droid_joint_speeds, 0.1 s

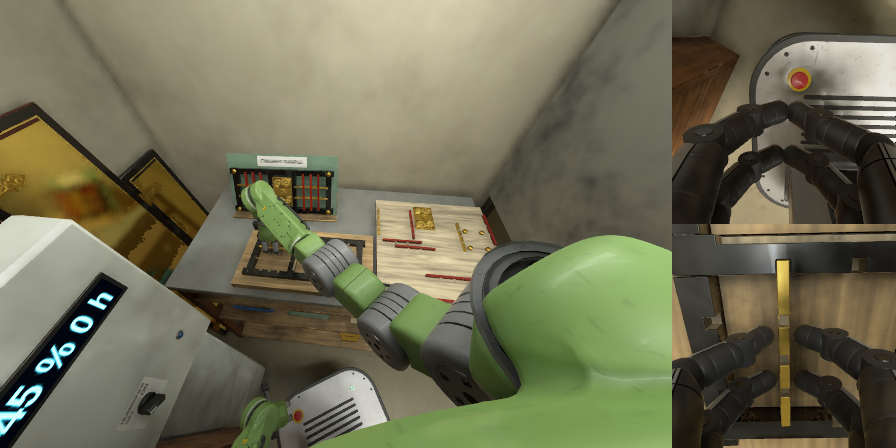R joints -20 33 34 29 141 117 9, 614 -4 810, 0 0 -100, -88 47 0, 13, tips 18 -14 146, 18 15 146, -18 14 145, -18 -14 146. L joints -27 -34 5 86 18 -66 135, 158 158 492, 0 0 -100, 0 -100 0, 0, tips 18 9 146, 18 -4 146, -18 -6 146, -18 7 146. Torso joints 660. Base. Head -22 50. Camera 103 -28 1502, 59 -24 -77, -38 -92 0

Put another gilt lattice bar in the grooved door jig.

[0.01, -0.02, 0.12, -0.01, -0.08, 0.14, -0.09, 0.88, 0.000, -0.009, 0.001, 0.000, 0.004, 0.011, 0.000, 0.000, 0.000, 0.000, 0.000, 0.000, 0.00, 0.00, 0.00, 0.00, 0.00, 0.00, 0.00, 1.00, 0.000, 0.000, 0.000, 0.000, 0.000, 0.000, 0.000, 0.000, 0.000, 0.000, 0.000, 0.000, 0.000, 0.000, 0.000, 0.00, 0.00, 0.00]
